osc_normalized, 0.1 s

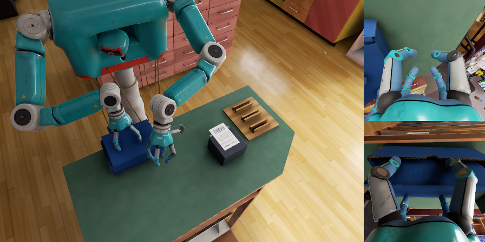R 393 -108 86, 22 1 -97, 65 74 15, 110, tips 0 -63 122, 58 0 123, 0 61 123, -58 0 123. L 555 -23 110, 40 -27 -88, 62 79 4, 40, tips 0 27 123, 28 0 123, 0 -27 123, -27 0 122. Base. Camera 954 -132 918, -53 26 -81, 43 90 1

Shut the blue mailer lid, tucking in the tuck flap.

[-0.016, 0.000, -0.010, -0.002, 0.056, -0.001, -0.74, 0.000, 0.017, 0.005, 0.000, 0.000, 0.000, 0.000, -0.007, -0.002, 0.000, 0.000, 0.000, -0.039, 0.091, 0.050, 0.000, 0.000, 0.000, 0.74, 0.000, 0.006, 0.002, 0.000, 0.000, 0.000, 0.000, -0.007, 0.002, -0.007, 0.000, 0.002, 0.000, 0.000, 0.000]
